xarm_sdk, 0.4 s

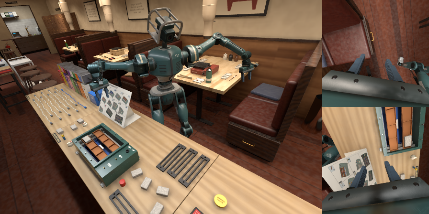R 221 -538 316, 1 0 -100, 46 -89 0, 52. L 252 657 195, 14 11 -98, 2 -99 -11, 58. Base. Camera 1269 -425 814, -81 22 -54, 32 94 -9
right.set_servo_cartesian([221.4, -537.9, 315.7, 179.8, -0.3, 27.3])
right.set_gripper_position(402)
left.set_servo_cartesian([251.9, 656.6, 195.0, -173.8, -8.0, 0.2])
left.set_gripper_position(452)
base.move(0.0, 0.0, 0.0)

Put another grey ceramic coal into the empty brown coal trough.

right.set_servo_cartesian([221.0, -538.1, 315.9, 179.8, -0.3, 27.3])
left.set_servo_cartesian([252.0, 656.4, 195.0, -173.8, -7.9, 0.3])
base.move(-4.8, -2.9, -3.9)
